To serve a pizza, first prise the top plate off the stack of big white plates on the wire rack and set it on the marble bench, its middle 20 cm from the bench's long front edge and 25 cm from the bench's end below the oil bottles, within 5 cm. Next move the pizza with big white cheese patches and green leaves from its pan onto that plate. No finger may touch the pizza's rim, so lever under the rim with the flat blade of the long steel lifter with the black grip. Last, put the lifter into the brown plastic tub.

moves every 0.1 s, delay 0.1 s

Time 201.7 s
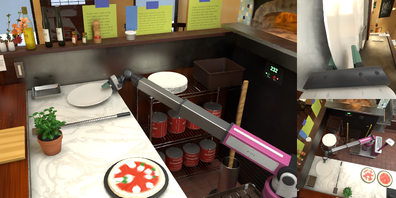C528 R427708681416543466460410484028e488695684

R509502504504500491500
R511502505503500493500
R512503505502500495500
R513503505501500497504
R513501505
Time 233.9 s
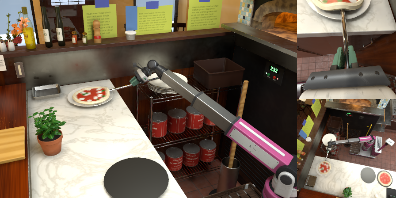C528 R478704699424562483461477589015e533683692

R561483524
R536488515500500500500
R513495506
R501499501
hold
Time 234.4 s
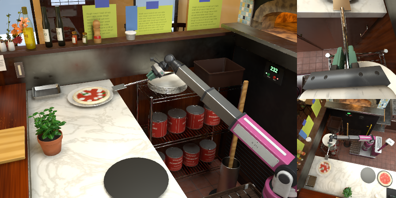C528 R503698709424563483461477589015e555678701

R501498500500500499500
hold
R505495501
R513489503500501500500
R524481504500503500500
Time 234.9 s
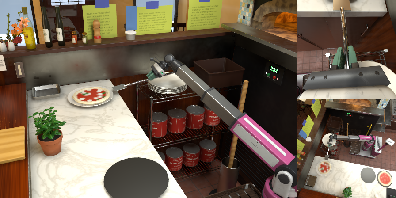C528 R503698709425564483461478589015e555677701

R534475504500504500500
R541472505501505500500
R546471506502506500500
R551475508502508499500
R556478508504509499500
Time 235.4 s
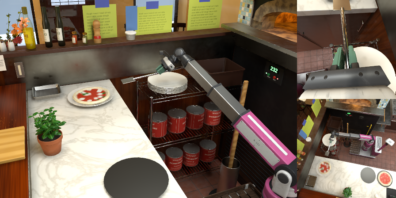C528 R524684712424564491469476592015e578664699

R560482509505511499500
R564485510506513498500
R565487511507514498500
R566488512508514498500
R567488511508514498500
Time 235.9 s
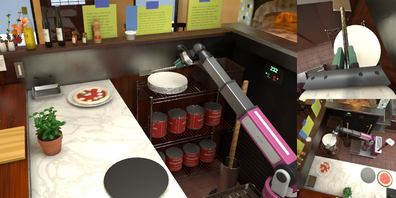C528 R554677717426566512487468594015e601658694

R567488511507514498500
R566489512507514498500
R566491514507513497500
R565492515506512497500
R564494517506511498500
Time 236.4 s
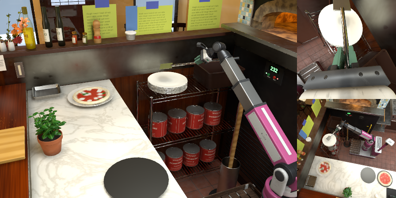C528 R593671724435564541511455588015e635654686

R562497519505511498500
R561498521504510498500
R560500523504509498500
R559502524504508498500
R559503525504507497500
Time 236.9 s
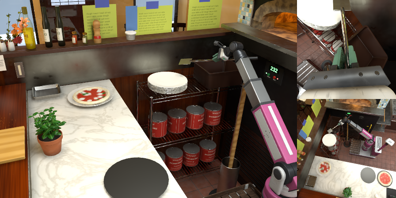C528 R622670734445562556524448582015e654655688

R559503526503507497500
R558503526503508498500
R555503524503508498500
R545508521501506499500
R529516516498504500500
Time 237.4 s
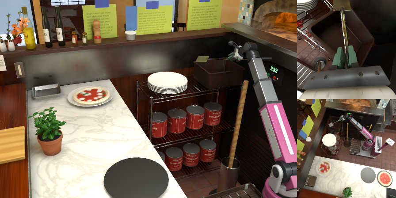C528 R653672747455560566533442575015e677658695

R514524512494502501500
R504530508492501502500
R499532508490501503500
R497529509488501503500
R497525511486500501500
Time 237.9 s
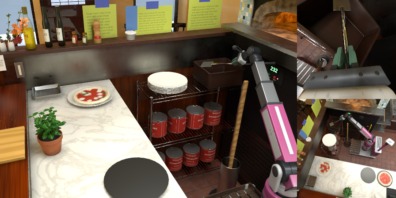C528 R660685753456566561538452579015e683667703

R497523513485500501500
R496519512486500500500
R496514510489500499500
R496510507492500499500
R496510506493501499500
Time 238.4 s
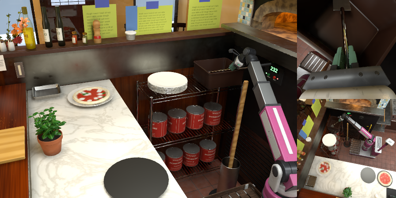C528 R658697759455578543538473588015e682672717

R497507505495501499500
hold
R499502500
hold
hold
R500499500500500500500
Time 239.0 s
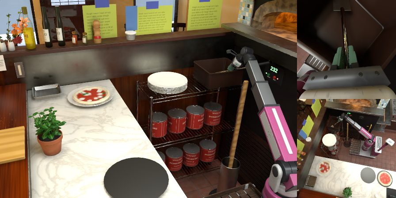C528 R657700762457582538539479590015e680672721

hold
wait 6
R500499500500500500513
hold
hold
hold
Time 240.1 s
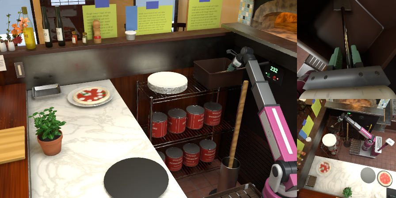C528 R657700761457582538538479590028e680672721

R499498501500500500505
R495493501500500501500
R492487500500500501504
R490484497
R488485493500500500506
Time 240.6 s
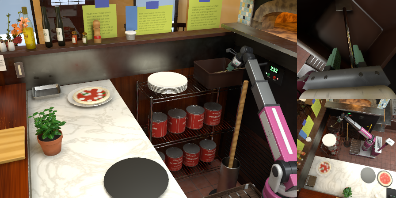C528 R656697761456582538539479590037e679670722

R485487483
R481489473500500500507
R478490467
R475489466500500500506
R472486464
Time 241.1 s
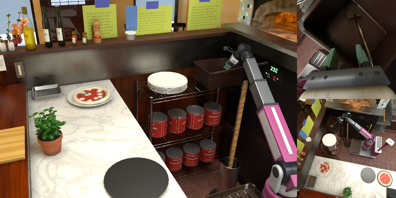C528 R646690749456582538539479590056e669664708

R468485463500500500506
R466484463
R466483464500500500505
R468484466
R471486469500499501503
